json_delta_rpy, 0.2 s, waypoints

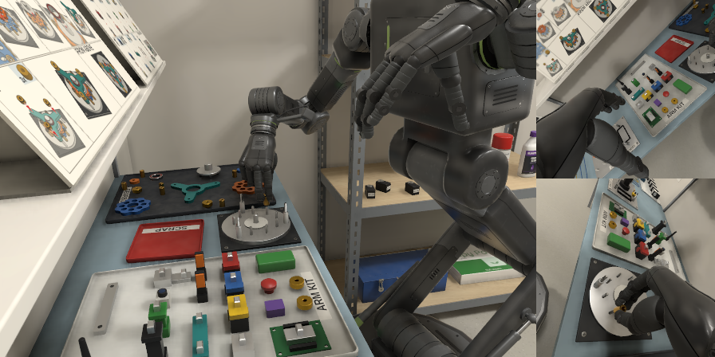R 338 -153 796, 0 0 -100, 57 82 0, 5, tips 16 36 125, 24 54 126, 7 57 125, -10 43 56, -22 42 51. L 302 263 1053, -1 0 -100, -91 41 1, 96, tips 15 12 123, 21 -106 124, 4 -106 125, -13 -107 122, -28 -104 102. Base. Camera 648 648 1185, -34 -86 -38, -92 38 -4

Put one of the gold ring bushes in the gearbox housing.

{"right": {"position": {"x": -0.3, "y": -0.3, "z": -1.0}, "rotation": {"roll": 0.3, "pitch": 0.1, "yaw": 0.6}, "grip": 0.00, "thumb": {"thumb_x": 0.7, "thumb_y": 11.6, "thumb_z": -4.1}, "index": {"index_x": -1.9, "index_y": -5.6, "index_z": -2.1}, "middle": {"middle_x": -0.4, "middle_y": -6.7, "middle_z": -2.9}, "ring": {"ring_x": -0.1, "ring_y": -0.6, "ring_z": 0.2}, "little": {"little_x": 0.3, "little_y": 0.0, "little_z": -0.1}}, "left": {"position": {"x": -0.1, "y": -1.0, "z": 0.2}, "rotation": {"roll": 0.1, "pitch": -0.1, "yaw": 0.3}}, "base": {"forward": -0.1, "left": 0.3, "turn_left": 0.0}}
